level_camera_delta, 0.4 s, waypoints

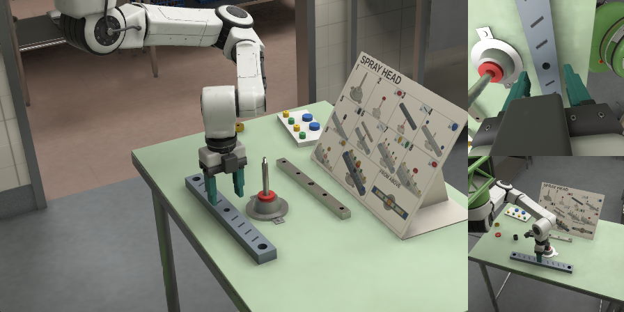R -75 867 1426, 0 100 0, -89 0 -45, 56. Base. Camera 935, -3 47 88, 100 6 0

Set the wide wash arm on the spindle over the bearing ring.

R499519500500500500510 B500500500
